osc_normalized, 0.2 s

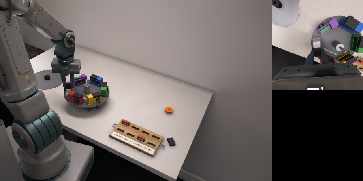R 411 83 115, 0 0 -100, 28 -96 1, 23. Camera -363 -355 759, 78 14 -61, 23 -97 8

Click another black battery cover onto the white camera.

[0.000, 0.000, -0.017, 0.000, 0.000, 0.000, 0.75]
